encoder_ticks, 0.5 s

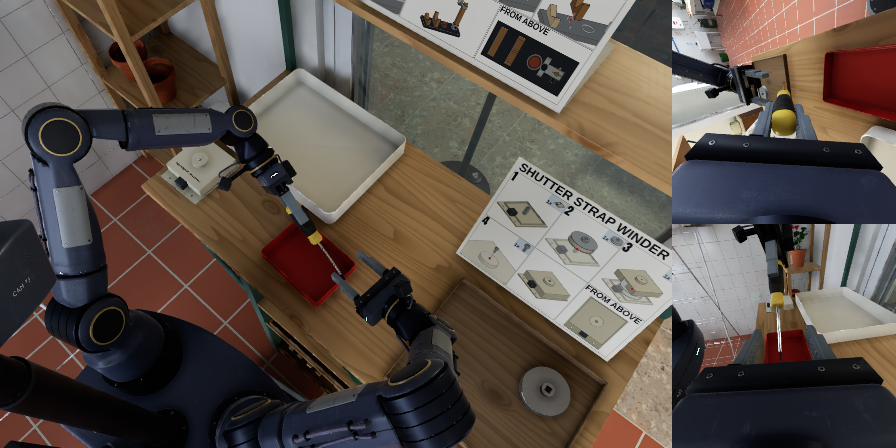R joints 31 29 6 116 63 69 32, 426 -148 214, 26 95 -18, 97 -26 0, 63. L joints 8 36 25 91 23 62 -21, 452 -8 258, -21 -78 -59, 31 52 -80, 28. Torso joints 572. Base. Camera 72 -339 1157, 40 25 -88, 53 -85 0
2404,2383,2113,3369,2769,2829,2406,63,2136,2461,2332,3089,2306,2757,1811,28,572,0,0,2048

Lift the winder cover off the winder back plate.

2188,2412,2150,3371,2794,2575,2583,63,2290,2343,2353,3072,2168,2896,1444,0,572,0,0,2048
